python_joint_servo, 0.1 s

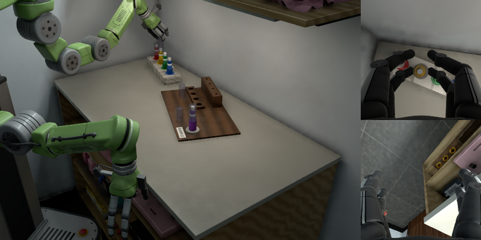R joints 5 9 71 28 127 139 33, 580 -236 841, 0 0 -100, 0 100 0, 126, tips 18 -74 147, 18 74 147, -18 74 147, -18 -74 147. L joints 72 27 50 50 154 110 -137, 322 816 984, 33 51 -80, 84 -54 0, 20, tips 18 18 146, 18 -18 147, -18 -20 147, -18 20 147. Torso joints 603. Base. Camera 920 -890 1556, -25 83 -51, 96 28 -1
right.servo_j([0.079, 0.165, 1.244, 0.480, 2.218, 2.420, 0.568])
right.gripper.move(0.126)
right.move_thumb(0.018, -0.074, 0.147)
right.move_index(0.018, 0.074, 0.147)
right.move_middle(-0.018, 0.074, 0.147)
right.move_ring(-0.018, -0.074, 0.147)
left.servo_j([1.260, 0.465, 0.870, 0.867, 2.685, 1.912, -2.398])
left.gripper.move(0.020)
left.move_thumb(0.018, 0.018, 0.146)
left.move_index(0.018, -0.018, 0.147)
left.move_middle(-0.018, -0.020, 0.147)
left.move_ring(-0.018, 0.020, 0.147)
torso.move(0.603)
base.move(0.000, 0.000, 0.000)

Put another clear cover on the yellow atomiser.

left.servo_j([1.262, 0.423, 0.839, 0.894, 2.719, 1.847, -2.374])
left.gripper.move(0.021)
left.move_thumb(0.018, 0.019, 0.147)
left.move_middle(-0.018, -0.007, 0.143)
left.move_ring(-0.018, 0.006, 0.142)
